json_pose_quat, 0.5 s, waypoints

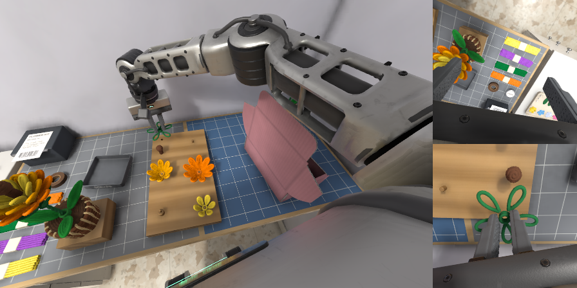R 540 4 902, 1 0 -100, -6 100 0, 15. L 266 360 1156, 0 0 -100, 0 100 0, 110. Base. Head -22 52. Camera 110 -28 1299, 57 -24 -78, -38 -92 0
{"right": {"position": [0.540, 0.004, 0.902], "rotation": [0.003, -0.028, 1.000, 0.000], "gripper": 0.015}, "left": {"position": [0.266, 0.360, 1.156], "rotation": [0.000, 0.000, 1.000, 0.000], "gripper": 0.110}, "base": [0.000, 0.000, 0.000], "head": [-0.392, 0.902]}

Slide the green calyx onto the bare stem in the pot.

{"right": {"position": [0.537, -0.189, 0.956], "rotation": [-0.002, 0.103, 0.995, 0.001], "gripper": 0.010}, "head": [-0.390, 0.901]}
